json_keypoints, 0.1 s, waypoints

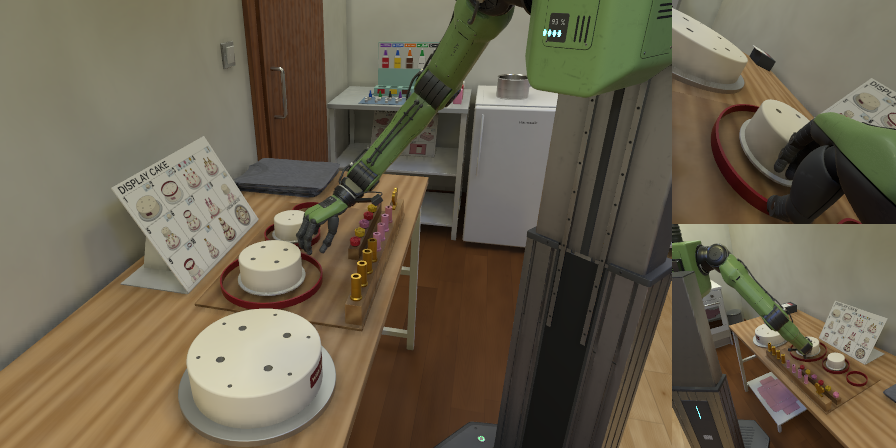R 255 -513 61, 28 -3 -96, 95 -11 28, 26, tips 15 26 124, 23 67 126, 6 67 125, -10 40 66. Base. Camera 856 431 676, -52 -73 -44, -81 59 -3
{"arm": {"points": [221.6, -510.1, 176.5, 233.2, -510.9, 54.8, 277.2, -515.9, 67.8], "thumb": [15.0, 26.1, 124.0], "index": [23.5, 67.4, 125.6], "middle": [6.0, 67.3, 124.9], "ring": [-10.3, 40.4, 66.3]}, "base": [0.0, 0.0, 0.000]}

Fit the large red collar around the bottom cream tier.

{"arm": {"points": [224.6, -497.3, 142.5, 236.2, -498.8, 20.9, 279.5, -507.1, 33.8], "thumb": [15.2, 26.0, 124.0], "index": [23.2, 67.6, 124.9], "middle": [6.0, 66.9, 124.9], "ring": [-10.2, 40.3, 65.6]}, "base": [0.1, 0.0, 0.000]}
